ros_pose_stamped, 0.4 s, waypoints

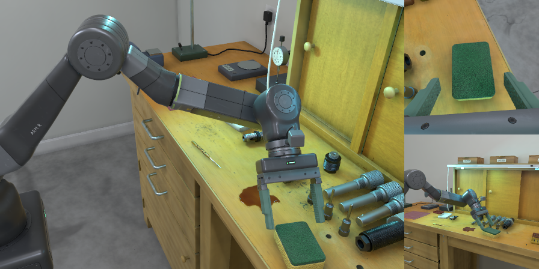R 626 -435 953, -17 -66 -74, -97 25 0, 89. Camera 248 -827 1472, 36 76 -54, 91 -42 0
pose: {position: {x: 0.6256, y: -0.4347, z: 0.9532}, orientation: {x: 0.572, y: -0.736, z: 0.221, w: 0.288}}
gripper: {position: 0.0890}

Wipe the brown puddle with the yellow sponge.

pose: {position: {x: 0.6166, y: -0.4637, z: 0.9306}, orientation: {x: 0.571, y: -0.736, z: 0.224, w: 0.286}}
gripper: {position: 0.0860}
